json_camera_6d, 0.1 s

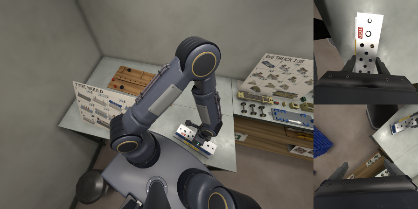R 558 211 362, 1 47 88, -62 -69 37, 110. L 231 196 707, 0 47 88, 56 -73 39, 59. Base. Head 35 61. Camera 1577, 0 -48 -88
{"right": {"position": [0.558, 0.211, 0.362], "rotation": [-0.784, 0.548, -0.289, -0.620, -0.689, 0.374], "gripper": 0.110}, "left": {"position": [0.231, 0.196, 0.707], "rotation": [-0.829, -0.491, 0.266, 0.559, -0.731, 0.392], "gripper": 0.059}, "base": [0.000, 0.000, 0.000], "head": [0.603, 1.073]}

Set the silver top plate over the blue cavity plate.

{"right": {"position": [0.558, 0.211, 0.362], "rotation": [-0.784, 0.549, -0.289, -0.620, -0.689, 0.375], "gripper": 0.110}, "left": {"position": [0.231, 0.198, 0.712], "rotation": [-0.829, -0.492, 0.266, 0.559, -0.731, 0.391], "gripper": 0.049}, "base": [0.000, 0.000, 0.000], "head": [0.601, 1.071]}
